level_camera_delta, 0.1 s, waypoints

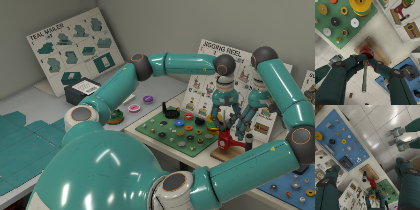R 246 899 1307, 0 100 1, -97 0 -24, 126, tips 0 -75 146, 12 74 147, -12 74 147. L 161 1032 1543, 0 100 0, 100 0 3, 8, tips 0 12 145, 12 -11 146, -12 -14 147. Base. Camera 1153, -4 52 85, 100 8 0

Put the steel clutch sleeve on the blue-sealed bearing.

R500500500500501500500 L500500500500501499505t500503500i500496500m500497500 B500500500
